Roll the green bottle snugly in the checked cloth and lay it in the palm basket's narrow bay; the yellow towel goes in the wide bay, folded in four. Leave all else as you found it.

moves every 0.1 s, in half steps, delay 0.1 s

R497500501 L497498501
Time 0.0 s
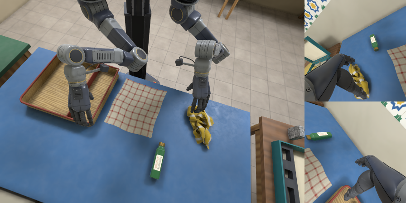C563 R448649311500600500511500401096t515488623i521606624m504606625r487607622l472604602e492638375 L560651330500600500489500599096t515512623i521394624m504394625r487393622l472396602e605643401

B499503495
B498511483
R501498504 B496521467
L505500504 B495531453
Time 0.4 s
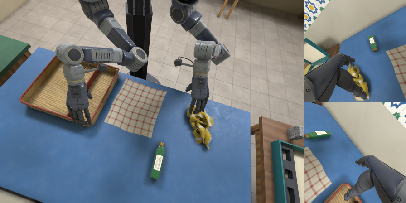C563 R445650313500600500507500400096t515488623i521606624m504606625r487607622l472604602e493638376 L558651328500600500492500600096t515512623i521394624m504394625r487393622l472396602e606643399

B494538442
B494542436
B494544434
R498500499 B494542436
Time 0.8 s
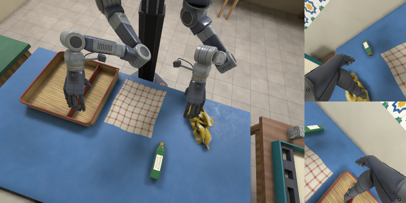C563 R439649328500600500489500401096t515488623i521606624m504606625r487607622l472604602e496638381 L553651322500600500511500599096t515512623i521394624m504394625r487393622l472396602e611643384

B494537442
B495530452
B497522466
B498512482
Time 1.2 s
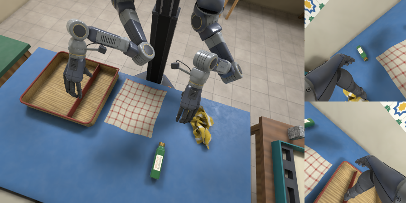C563 R435649342500600500473500404096t515488623i521606624m504606625r487607622l472604602e500638385 L547652317500600500527500596096t515512623i521394624m504394625r487393622l472396602e614643368

hold
hold
hold
hold
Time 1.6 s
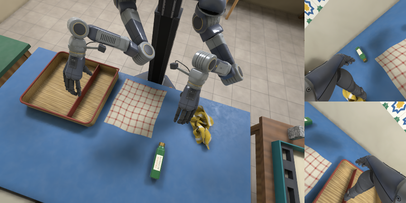C563 R434649344500600500471500404096t515488623i521606624m504606625r487607622l472604602e501638385 L545651317500600500529500596096t515512623i521394624m504394625r487393622l472396602e614643365

hold
hold
R497498501
R494492498497500501500
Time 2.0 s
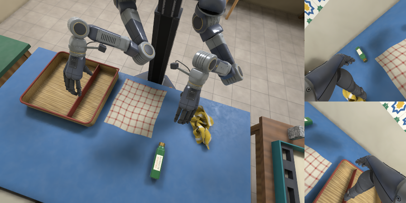C563 R435649344500600500471500404096t515488623i521606624m504606625r487607622l472604602e501638385 L546651317500600500529500596096t515512623i521394624m504394625r487393622l472396602e615643365

R494484494494498504500e492506499
R493478489493496508500e485512499
R493472485492496510500e481514499
R492464480489496513500e481512499
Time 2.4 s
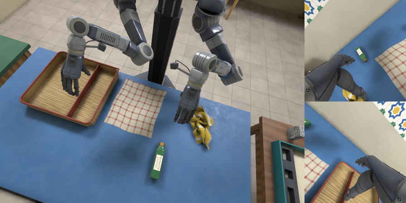C563 R434645341495600496473495404096t515488623i521606624m504606625r487607622l472604602e499639385 L545652317500600500529500596096t515512623i521394624m504394625r487393622l472396602e615643365

R494458475486494514500e477516500
R498454471486490516500e468520499
R503452469485488518500e466520500
R510452467487486519500e465522502
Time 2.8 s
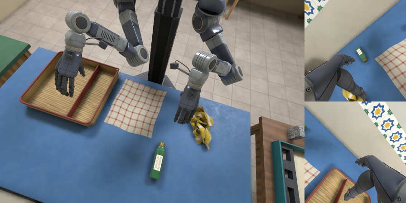C563 R432636334484598486480483404096t515488623i521606624m504606625r487607622l472604602e494643385 L545652317500600500529500596096t515512623i521394624m504394625r487393622l472396602e615643365

R519454466487484519500e460522505
R526460465489482519500e457526506
R535464464489478519500e455524507
R541468464491476520500e450522507
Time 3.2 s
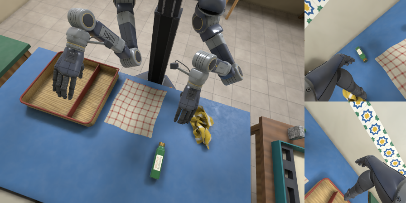C563 R437626325472593474496472404096t515488623i521606624m504606625r487607622l472604602e485648386 L545652317500600500529500596096t515512623i521394624m504394625r487393622l472396602e615643365

R544466467491472520500e444518507
R543466469489468519500e436512506
R540466472488466521500e429506508
R540476478492466521500e424502511
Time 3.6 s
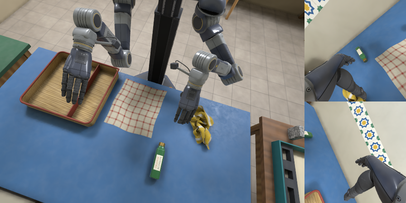C563 R447618317465585460523467408096t515488623i521606624m504606625r487607622l472604602e473651387 L545651317500600500529500596096t515512623i521394624m504394625r487393622l472396602e615643365

R542490483497464520500e421500514
R542508490502462518500e421498518
R539522497505464515500e419496524
R532532505510464512500e417492529
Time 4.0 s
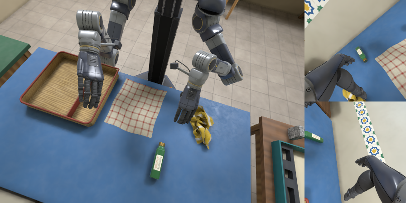C563 R456618313465579451552472419096t515488623i521606624m504606625r487607622l472604602e456651390 L545651317500600500529500596096t515512623i521394624m504394625r487393622l472396602e615643365

R521542512513466511500e416486533
R512550519516468508500e418484538
R503558527521470506500e422482544
R496566535525474503500e427480548
